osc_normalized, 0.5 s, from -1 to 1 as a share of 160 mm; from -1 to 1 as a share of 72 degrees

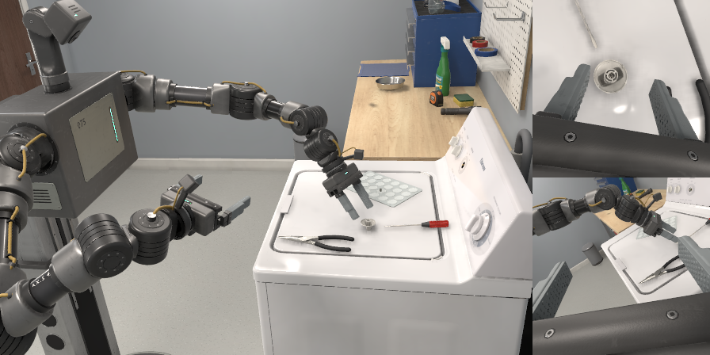R 529 -237 305, 32 94 -7, 92 -33 -21, 110. L 790 134 61, 54 -30 -79, -49 -87 0, 62. Camera 855 -1113 775, -23 87 -43, 97 21 -9

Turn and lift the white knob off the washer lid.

[0.000, 0.000, 0.000, 0.000, 0.000, 0.000, -1.00, 0.047, 0.022, -0.052, 0.000, 0.000, 0.000, -0.02]
